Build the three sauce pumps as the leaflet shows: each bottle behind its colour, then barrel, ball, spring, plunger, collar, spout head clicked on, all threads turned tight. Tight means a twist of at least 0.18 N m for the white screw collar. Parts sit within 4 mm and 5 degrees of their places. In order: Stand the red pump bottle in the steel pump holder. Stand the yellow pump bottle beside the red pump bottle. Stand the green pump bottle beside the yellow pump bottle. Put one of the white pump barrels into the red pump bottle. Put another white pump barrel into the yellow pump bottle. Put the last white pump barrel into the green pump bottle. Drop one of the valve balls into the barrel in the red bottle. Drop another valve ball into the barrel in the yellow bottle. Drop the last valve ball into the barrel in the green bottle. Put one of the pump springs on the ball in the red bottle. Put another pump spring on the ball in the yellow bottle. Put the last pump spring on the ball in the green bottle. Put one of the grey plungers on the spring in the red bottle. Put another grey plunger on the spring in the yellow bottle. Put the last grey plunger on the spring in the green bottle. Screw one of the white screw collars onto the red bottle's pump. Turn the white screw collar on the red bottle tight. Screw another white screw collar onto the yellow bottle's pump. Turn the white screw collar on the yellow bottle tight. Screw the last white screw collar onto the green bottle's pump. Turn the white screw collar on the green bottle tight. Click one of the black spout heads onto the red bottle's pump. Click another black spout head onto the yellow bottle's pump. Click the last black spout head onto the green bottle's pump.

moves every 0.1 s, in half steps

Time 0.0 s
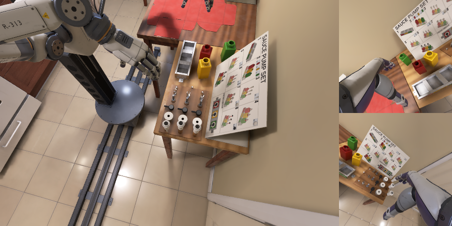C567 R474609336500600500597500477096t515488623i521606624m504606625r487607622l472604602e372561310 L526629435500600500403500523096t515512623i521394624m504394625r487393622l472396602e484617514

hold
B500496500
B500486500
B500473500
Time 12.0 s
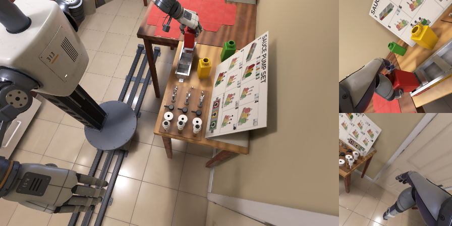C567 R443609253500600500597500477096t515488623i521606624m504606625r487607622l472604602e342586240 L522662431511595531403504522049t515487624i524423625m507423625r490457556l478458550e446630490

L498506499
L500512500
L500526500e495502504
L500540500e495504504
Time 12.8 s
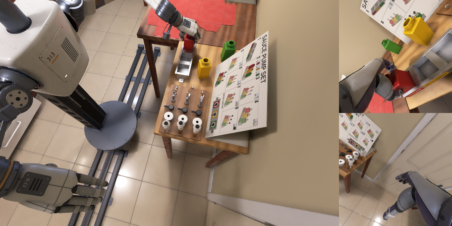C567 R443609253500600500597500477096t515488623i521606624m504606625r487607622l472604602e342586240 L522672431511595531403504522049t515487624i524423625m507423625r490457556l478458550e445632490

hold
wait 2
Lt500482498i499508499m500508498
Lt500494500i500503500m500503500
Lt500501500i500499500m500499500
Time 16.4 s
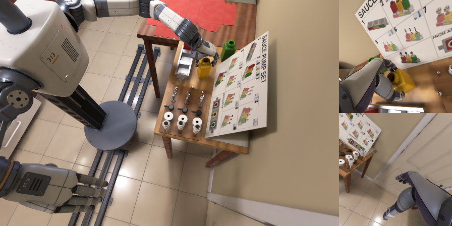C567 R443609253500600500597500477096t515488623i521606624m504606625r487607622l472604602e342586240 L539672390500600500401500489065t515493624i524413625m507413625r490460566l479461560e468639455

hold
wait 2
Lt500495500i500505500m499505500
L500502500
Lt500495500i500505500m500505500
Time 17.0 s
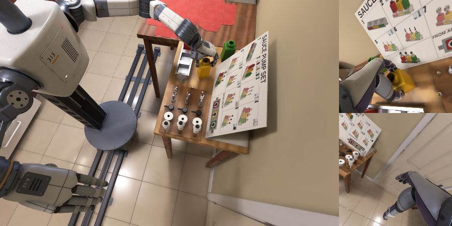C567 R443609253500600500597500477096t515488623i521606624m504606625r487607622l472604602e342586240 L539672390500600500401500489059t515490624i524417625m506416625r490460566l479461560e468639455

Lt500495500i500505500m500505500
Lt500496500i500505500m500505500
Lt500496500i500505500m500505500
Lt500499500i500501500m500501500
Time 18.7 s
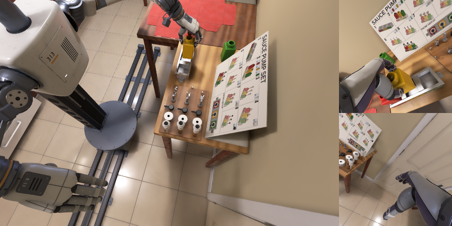C567 R443609253500600500597500477096t515488623i521606624m504606625r487607622l472604602e342586240 L518659412501600500402501521049t515485624i524422625m507422625r490459557l478459552e451633484

L487514513
hold
L500500500502500501500r499499499
hold
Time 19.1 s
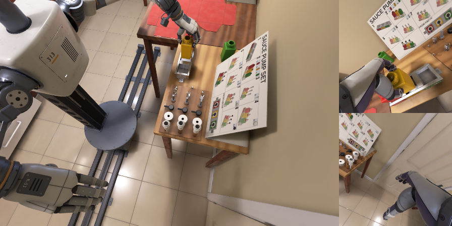C567 R443609253500600500597500477096t515488623i521606624m504606625r487607622l472604602e342586240 L517660413500600500403500523049t515485624i524422625m507422625r490458556l478458552e449633486

hold
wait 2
L500512500497500501500
L499528502
L499546502497500501500e490504508
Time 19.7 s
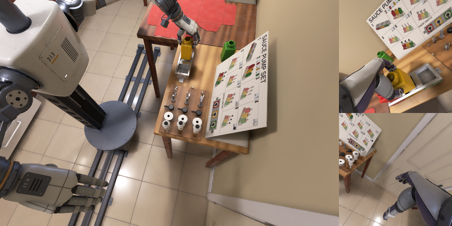C567 R443609253500600500597500477096t515488623i521606624m504606625r487607622l472604602e342586240 L517662413500600499403500523049t515485624i524422625m507422625r489458556l478458551e448633487

L499552502e491506506
L500544500
L500530500
L500514500
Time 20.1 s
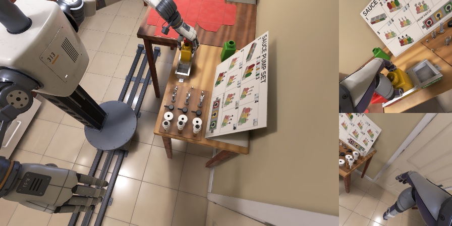C567 R443609253500600500597500477096t515488623i521606624m504606625r487607622l472604602e342586240 L517671413500600498403500523049t515485624i524422625m507422625r489458556l478458551e447635488

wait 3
Lt501489499i500506499m499506499
L500500500t499500500i500501500m500501500
Lt500502500i500498500m500498500
L500498500t500504500i500496500m500496500
L500484500t500507500i500491500m500492500r500501502l500500502
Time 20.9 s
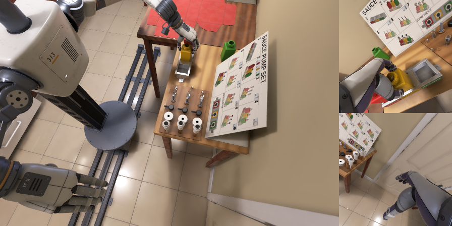C567 R443609253500600500597500477096t515488623i521606624m504606625r487607622l472604602e342586240 L517671413500600498403500523053t515488624i524420625m507420625r489458556l478458551e447635488

L500464500t500507500m500493500r501503503l501502503
L503438499500498500500t500504500i500496500r500501506l501503504
L507422500500496500500m500499500r500501504l501502505
L532438502500494500500t500499500r500500503
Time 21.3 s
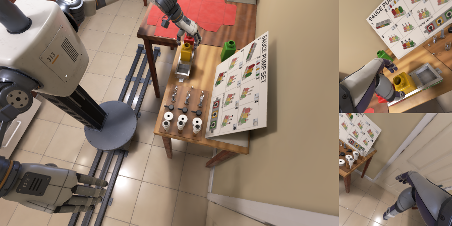C567 R443609253500600500597500477096t515488623i521606624m504606625r487607622l472604602e342586240 L518663413500600498402500522066t515494624i524413625m507413625r490460560l479461555e449632487

L562464504500492500500r500500502l500500503
L589490505502490501500r500500502
L605500506503490499500r500500502l500500502
L614504507501490498500r500500502
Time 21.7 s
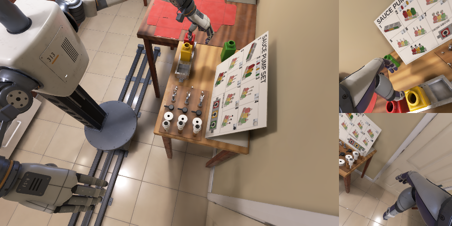C567 R443609253500600500597500477096t515488623i521606624m504606625r487607622l472604602e342586240 L534656414499600499401500516065t515493624i524413625m507413625r490460564l478461559e457632478

L614504507501490498500r500500502e550490434
L616504508501490498500
L616504508501490498500
L612506508501490498500
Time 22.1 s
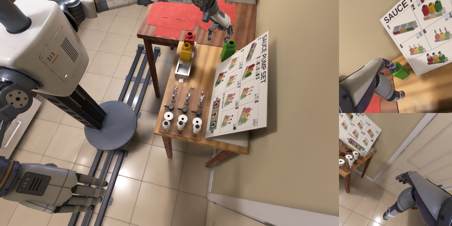C567 R443609253500600500597500477096t515488623i521606624m504606625r487607622l472604602e342586240 L557657416499600499400499509065t515493624i524413625m507413625r490460566l478461560e467630463

L605504506502490497500
L578510505502492497500
L546516503502494497500
L519512503
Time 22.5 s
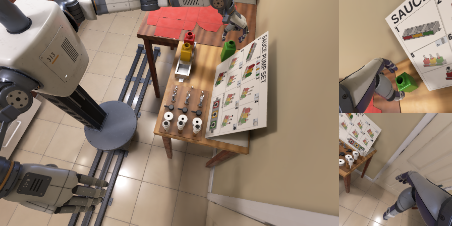C567 R443609253500600500597500477096t515488623i521606624m504606625r487607622l472604602e342586240 L573659416499600500400499504065t515493624i524413625m507413625r490460566l478461560e473626447

hold
L502500501
hold
hold
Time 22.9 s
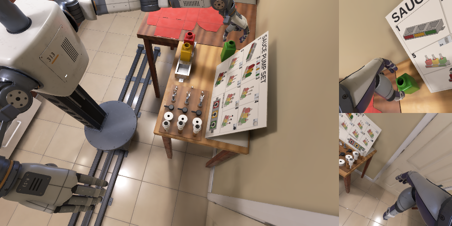C567 R443609253500600500597500477096t515488623i521606624m504606625r487607622l472604602e342586240 L574659417500600500400500503065t515493624i524413625m507413625r490460566l478461560e474626446

hold
hold
L500512500
L500528500500498500500
L500546500
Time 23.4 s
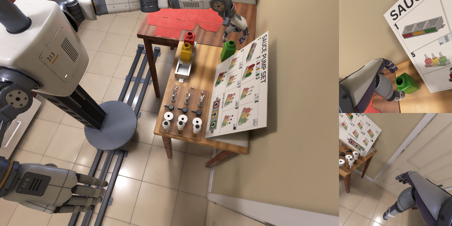C567 R443609253500600500597500477096t515488623i521606624m504606625r487607622l472604602e342586240 L574662417500600500400500503065t515493624i524413625m507413625r490460566l478461560e473627446

L500556500
L500552500
L500538500
L500520500
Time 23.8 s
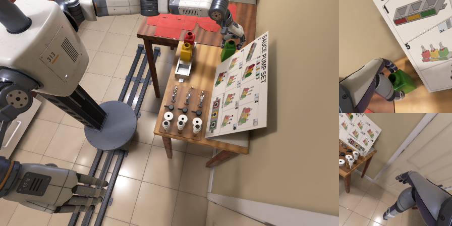C567 R443609253500600500597500477096t515488623i521606624m504606625r487607622l472604602e342586240 L574671417500600500400500502065t515493624i524413625m507413625r490460566l478461560e473632447

hold
hold
hold
L500500500t500495500i500505500m500505500
hold
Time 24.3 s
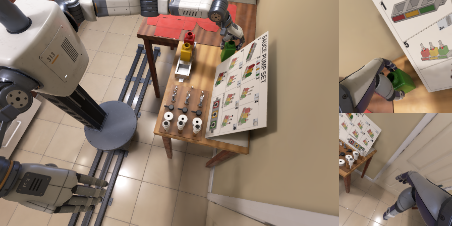C567 R443609253500600500597500477096t515488623i521606624m504606625r487607622l472604602e342586240 L574672416500600500400500502061t515491624i524416625m507416625r490460566l478461560e473633447

L500502500i500505500m500505500
Lt500496500i500505500m500505500
Lt500496500i500505500m500505500
Lt500496500i500505500m500505500
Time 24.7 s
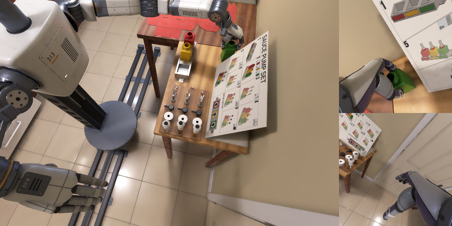C567 R443609253500600500597500477096t515488623i521606624m504606625r487607622l472604602e342586240 L574673417500600500400500502052t515488625i524421626m507421625r490460566l478461560e473633447

Lt500499500i500501500m500501500
Lt501491499i499503499m500503499r500500499l501500499
Lt501482498i499507499m499507498r500500497l501500497
L500496500t501477496i499510498m499510497
L500482500r500500497
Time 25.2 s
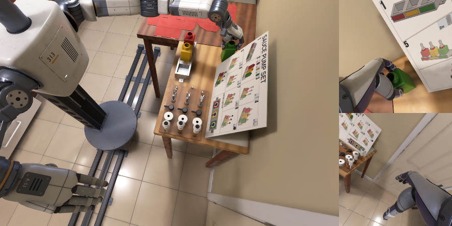C567 R443609253500600500597500477096t515488623i521606624m504606625r487607622l472604602e342586240 L574673417500600500400500502049t515486624i524421625m506422625r490460563l479461557e473633447

L497464498500502500500t501478496i499513498m500512497r500500497l501500497
L476444489500504500500e493478529
L453430481500506500500i499512499r500500497
L430422476500508500500r500499497l500500498
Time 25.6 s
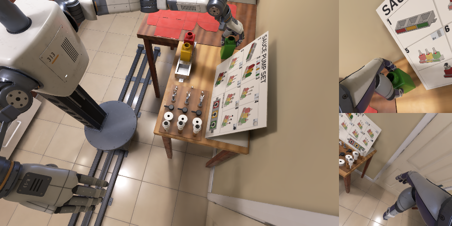C567 R443609253500600500597500477096t515488623i521606624m504606625r487607622l472604602e342586240 L570663414500600500400500505049t515486624i524422625m506422625r490460560l479461555e472629452

L419422471500508500500
L410426466500508500500
L409434465499508502500r500499498l500499498
L401444462501508503500
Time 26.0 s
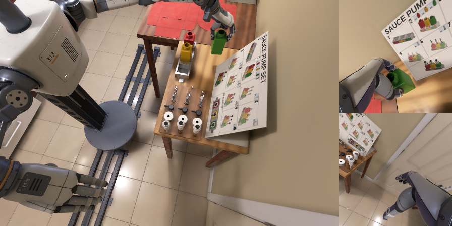C567 R443609253500600500597500477096t515488623i521606624m504606625r487607622l472604602e342586240 L555649409501600500400501509049t515486624i524422626m506422625r490459558l479461553e468627462

L396456459501508503500e483490534
L391472458499508502500r499499499l500499499e483490534
L391486458499508502500e483496530
L393508459501508503500e485508524
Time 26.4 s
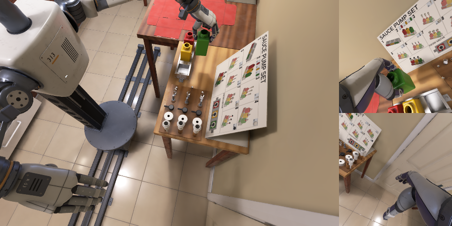C567 R443609253500600500597500477096t515488623i521606624m504606625r487607622l472604602e342586240 L531642400502600500401501515049t515486624i524422626m506422625r490458556l478459551e464626469

L397530460501508503500
L420564469501510503500
L445584479499510502500
L473580490
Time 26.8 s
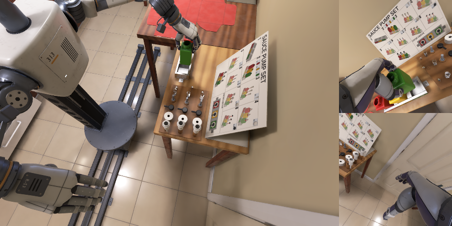C567 R443609253500600500597500477096t515488623i521606624m504606625r487607622l472604602e342586240 L514652394501600500402501522049t515486624i524422626m506422625r490458556l478459551e461631473

L489556495499504502500
L498528499
hold
hold
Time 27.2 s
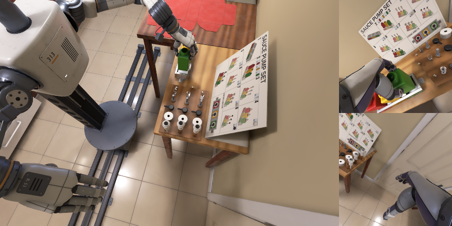C567 R443609253500600500597500477096t515488623i521606624m504606625r487607622l472604602e342586240 L513660393501600500403501523049t515486624i524422626m506422625r490458556l478459551e459635474

L500500500
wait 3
L500512500499500502500
L502526501496498502500
L501546503496498502500
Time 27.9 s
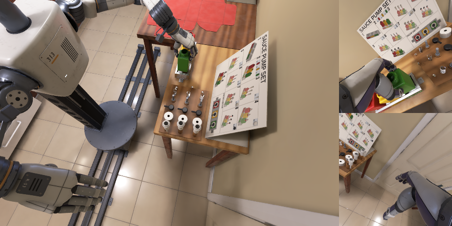C567 R443609253500600500597500477096t515488623i521606624m504606625r487607622l472604602e342586240 L513662393500600499403500523049t515486624i524422626m506422625r490458556l478459551e459636474

L501554503
L499546502
L500528500
L501512498
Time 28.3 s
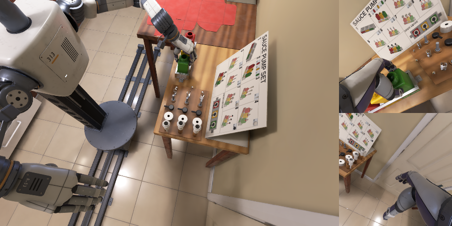C567 R443609253500600500597500477096t515488623i521606624m504606625r487607622l472604602e342586240 L513671394499600498403500523049t515486624i524422626m506422625r490458556l478459551e457639476

hold
L500502500
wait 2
Lt500489499i500506499m500506499r500499500
L500500500t500501500i500501500m500501500r500500499
Lt500502500i500498500m500498500r500501500
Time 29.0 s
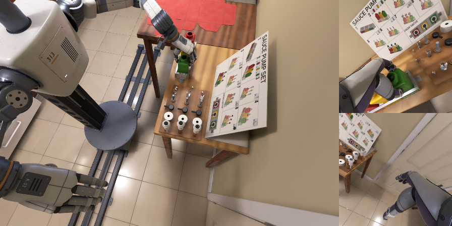C567 R443609253500600500597500477096t515488623i521606624m504606625r487607622l472604602e342586240 L513671394499600498403500522050t515487624i524422625m506422625r490458556l478459551e457640476

L500498500t500504500i500496500m500496500r500501500
L500486500t500507500i500491500m500491500r500501502l500501502
L500468500r500501503l500501505
L499448497500504500500t500503500i500495500m500495500r500501507l500501504
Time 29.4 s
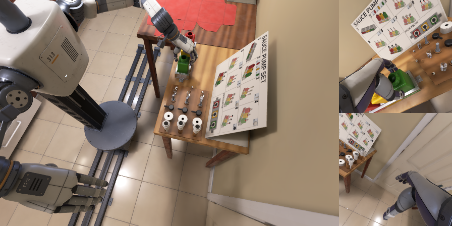C567 R443609253500600500597500477096t515488623i521606624m504606625r487607622l472604602e342586240 L513670394499600498403500522061t514492624i524416626m507416625r490459557l478460552e457639475

L498436492500506500500e514470493
L493450467500510500500l501500502
L484472440500512500500r500500502
L477492414500516500500r500500502
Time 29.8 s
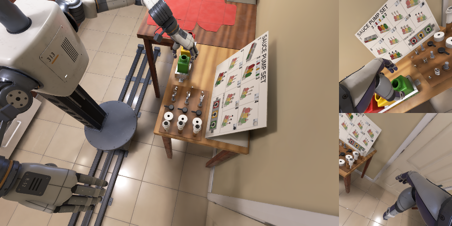C567 R443609253500600500597500477096t515488623i521606624m504606625r487607622l472604602e342586240 L511659387499600498404500529066t514494624i524413626m507413625r490460563l478460556e461635471

L477496399501518498500r500500502l500500502
L474498393501518498500r500500502
L472498392500518500500l500500502e537498417
L473498394500516500500
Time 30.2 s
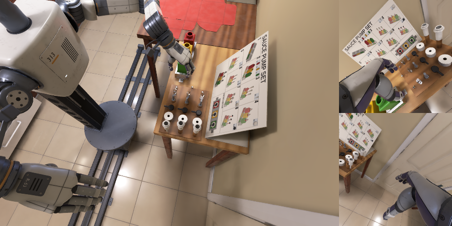C567 R443609253500600500597500477096t515488623i521606624m504606625r487607622l472604602e342586240 L507658369500600499408500539066t514494624i524413626m507413625r490460566l478460558e469636455

L473496394500516500500
L473498394501518498500l501501501
L473496394501518498500
L472498392500518500500
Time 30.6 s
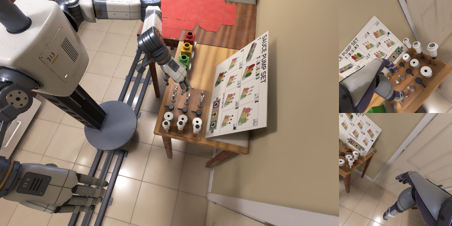C567 R443609253500600500597500477096t515488623i521606624m504606625r487607622l472604602e342586240 L501658345500600500414500551066t514494624i524413626m507413625r490460566l479461560e474635437

L472498392498518499500e510490411
L473498394498518499500e505484411
L475496396501518498500
L474498400500516500500
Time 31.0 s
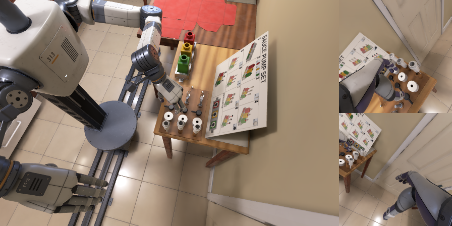C567 R443609253500600500597500477096t515488623i521606624m504606625r487607622l472604602e342586240 L495657323500600500421500562066t514494624i524413626m507413625r490460566l479461560e475633419

L476500408498516499500
L482506431498512499500
L490512460500508500500
L495510485500504500500
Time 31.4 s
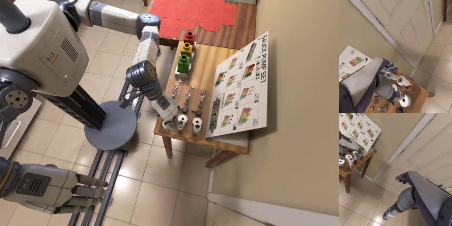C567 R443609253500600500597500477096t515488623i521606624m504606625r487607622l472604602e342586240 L491658309500600500427500568066t514494624i524413626m507413625r490460566l479461560e473632406

L498506496
L502500501498500499500
L502500501
hold
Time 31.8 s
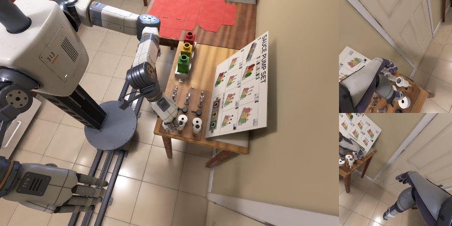C567 R443609253500600500597500477096t515488623i521606624m504606625r487607622l472604602e342586240 L491659308500600500427500569066t514494624i524413626m507413625r490460566l479461560e473633406

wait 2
L500504500t501488500i500511500m500512500
L502508501
L502516501t500494500i500507500m500507500
L502522501t500495499i500502499m500502499l500500499
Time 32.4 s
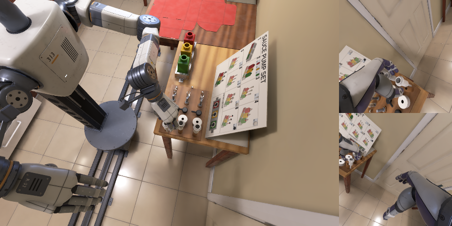C567 R443609253500600500597500477096t515488623i521606624m504606625r487607622l472604602e342586240 L491660308500600500427500569046t515484625i524422626m507423625r490460566l479461560e473634406

L500526500t500498500i500502500m500502500l500499500
L499526502t500495499i499504499m500504499r500500499l500500499
L499520502t501488498i499508499m500508499r500500497l500500498
L500512500t500496500i500502500m500501500r500499500l500501500
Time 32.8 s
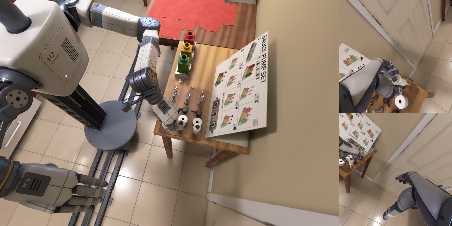C567 R443609253500600500597500477096t515488623i521606624m504606625r487607622l472604602e342586240 L491665309500600500427500569037t515479624i523427625m506427624r490460565l479461559e473637407

Lt500503501i501498501m500498501r500500501l500500501
hold
Li500498500r500500501
hold
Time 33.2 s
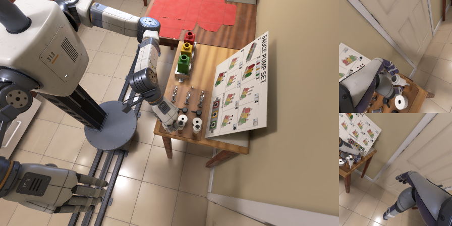C567 R443609253500600500597500477096t515488623i521606624m504606625r487607622l472604602e342586240 L491666309500600500427500569041t515481625i524425625m507425625r490460566l479461560e473637407

hold
L500502500t500494500i500505500m500505500
Li500504500
Lt500494500i500504500m500505500
Lt500495500i500504500m500505500
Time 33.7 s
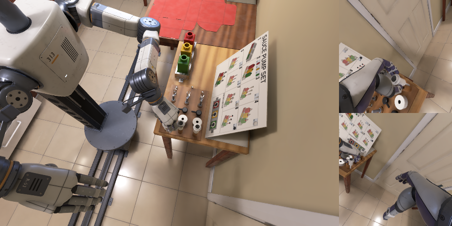C567 R443609253500600500597500477096t515488623i521606624m504606625r487607622l472604602e342586240 L491666309500600500427500569030t515475625i524429625m506430625r490460566l479461560e473637407

Lt500495500i500504500m500505500
Li500504500m500505500
Lt500495500i500504500m500505500
Lt500495500i500504500m500505500
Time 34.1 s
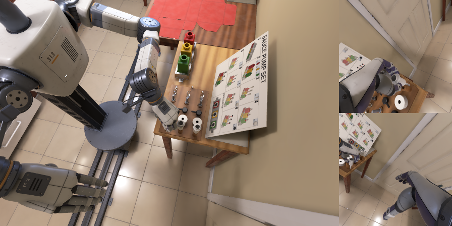C567 R443609253500600500597500477096t515488623i521606624m504606625r487607622l472604602e342586240 L491666309500600500427500569020t515470625i524434625m506436626r490460566l479461560e473637407

Li500504500m500505500
Lt499499500i500501500m500501500
Lt500493498i500502499m500503498r500500499l500500499
L500498500t501487496i499504498m499505497r500500497l501500497
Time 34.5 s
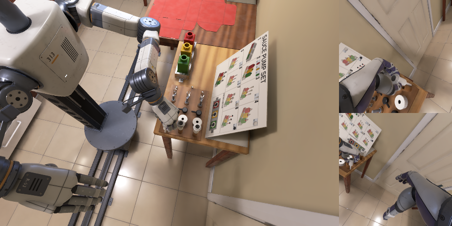C567 R443609253500600500597500477096t515488623i521606624m504606625r487607622l472604602e342586240 L491666309500600500427500569018t515469625i524436625m507437626r490460566l478461559e473637407

L500484500t501484495i499506498m499507497
L500464500m499508497r500500497
L500434500t501487496i499507499m500508497r500500497l501500497e507456493
L500406500
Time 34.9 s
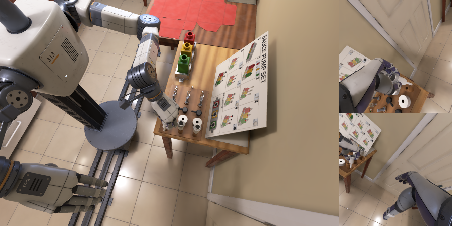C567 R443609253500600500597500477096t515488623i521606624m504606625r487607622l472604602e342586240 L492657309500600500427500569016t516467624i524436625m506437625r490460562l479461556e473633407

L500388500r500500497
L500390507501500498500t500487496r500500497l500500498
L507408530499500497500
L514432559
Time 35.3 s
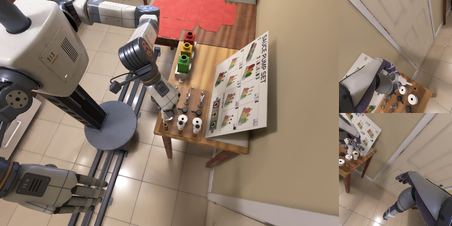C567 R443609253500600500597500477096t515488623i521606624m504606625r487607622l472604602e342586240 L492636312502600500427501569016t516467624i524436625m506437625r490460559l479461553e474621405

L522462588498500499500r500499498l500499498
L527486606
L527500613e506514604
L526502614500500500500r499499499l500499499e500514607
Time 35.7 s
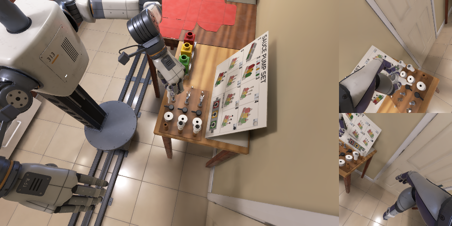C567 R443609253500600500597500477096t515488623i521606624m504606625r487607622l472604602e342586240 L497633333502600499428503569016t516467624i524436625m506437625r490459557l479460552e477622423

L525500612498500499500e493516607
L525502612e487516601
L526502614r500498499l500499500
L526502614500500500500
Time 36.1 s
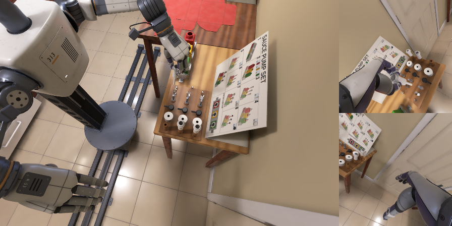C567 R443609253500600500597500477096t515488623i521606624m504606625r487607622l472604602e342586240 L503634356503600498427504569016t516467624i524436625m506437625r490458556l478459551e474625444

L527502613
L527500613499500497500
L527502613
L525502612
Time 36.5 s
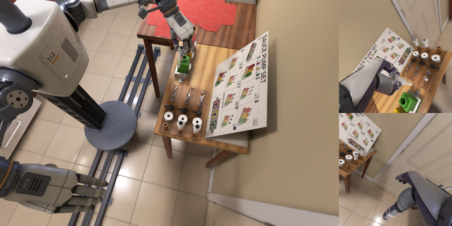C567 R443609253500600500597500477096t515488623i521606624m504606625r487607622l472604602e342586240 L508634377505600497428505569016t516467624i524436625m506437625r490457556l478458551e467628463

L525502612500500500500
L526502614e446496580
L527500613498500499500
L527502613
